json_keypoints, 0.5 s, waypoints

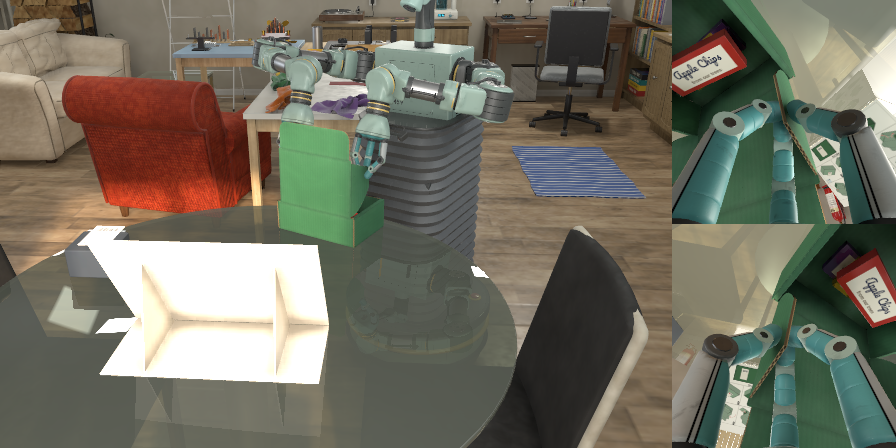R 600 -99 192, 38 4 -92, -11 99 0, 0, tips 0 -10 147, 6 3 146, -5 4 146. L 590 134 191, 38 -1 -92, 4 100 0, 0, tips 0 11 147, 6 -2 146, -5 -4 145. Base. Camera 1921 981 762, -74 -53 -41, -57 82 -2
{"right": {"points": [553.7, -104.4, 302.8, 600.8, -109.2, 192.0, 598.5, -89.3, 192.0], "thumb": [0.0, -10.0, 146.8], "index": [6.0, 3.4, 145.9], "middle": [-5.0, 4.2, 145.9]}, "left": {"points": [544.3, 135.0, 302.1, 590.7, 143.6, 191.3, 589.9, 123.6, 191.3], "thumb": [0.0, 10.8, 146.7], "index": [6.2, -2.4, 146.2], "middle": [-4.6, -3.6, 145.4]}, "base": [0.0, 0.0, 0.000]}

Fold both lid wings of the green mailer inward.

{"right": {"points": [522.8, -84.3, 281.2, 579.1, -97.5, 175.5, 580.9, -76.1, 175.9], "thumb": [0.0, 4.1, 139.3], "index": [-9.5, -5.5, 135.0], "middle": [9.9, -5.8, 135.2]}, "left": {"points": [515.5, 113.1, 280.3, 570.8, 130.1, 174.7, 574.0, 109.5, 175.1], "thumb": [0.0, -2.7, 139.1], "index": [-10.3, 5.8, 134.9], "middle": [9.9, 5.2, 135.2]}, "base": [0.1, 0.2, 0.000]}
